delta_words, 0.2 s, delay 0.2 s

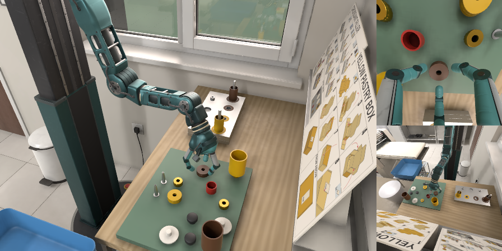R 47 753 735, 0 100 0, -68 0 73, 59, tips 0 -37 153, 33 19 153, -33 19 152. Base. Camera 810, 0 61 79, 100 1 0

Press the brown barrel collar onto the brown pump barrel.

R right 1 down 15 away 1 open 1t500500500i500500500m500500500 B500500500
